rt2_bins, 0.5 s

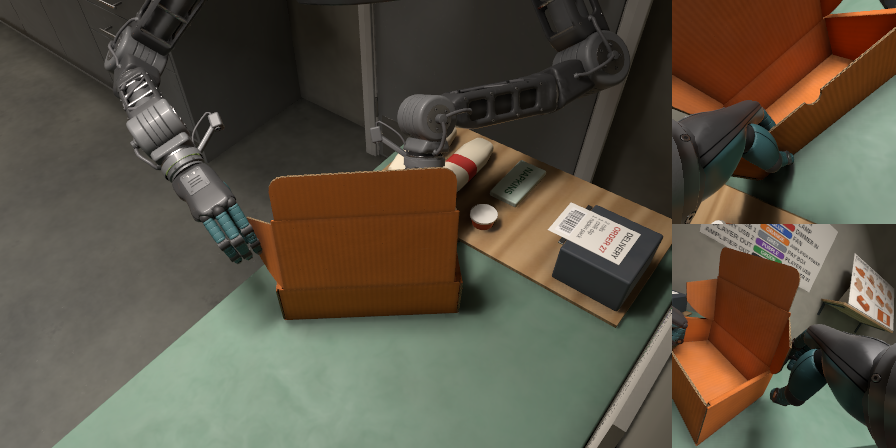R 540 -243 949, 31 37 -88, 83 35 44, 41, tips 15 19 125, 20 75 126, 4 74 126, -12 74 121. L 481 16 837, -4 0 -100, -98 18 4, 0, tips 16 -37 124, 21 -49 125, 5 -48 123, -13 -47 122. Base. Camera 1120 -81 1608, -67 -3 -74, 5 100 -8

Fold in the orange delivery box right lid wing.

0 122 159 130 130 119 108 151 128 128 128 128 127 127 128 128 128 128 128 128 128 128 128 128 128 128 255 128 128 128 128 128 128 128 128 128 128 128 128 128 128 128
